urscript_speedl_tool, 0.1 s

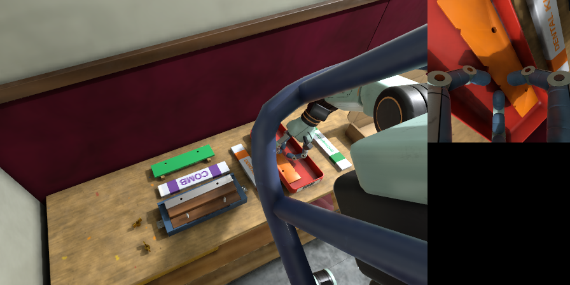R 220 760 568, -42 89 -17, -76 -25 60, 26, tips 0 -21 133, 18 11 132, -18 11 133. Base. Camera 783, -2 77 63, 100 3 0

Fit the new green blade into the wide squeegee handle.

speedl(in_tool([0.012, 0.011, -0.055, 0.00, 0.00, 0.00]), a=5)
rq_move(207)
set_thumb([0.000, 0.000, 0.000])
set_index([0.000, 0.000, 0.000])
set_middle([0.000, 0.000, 0.000])
set_base([0.000, 0.000, 0.00])
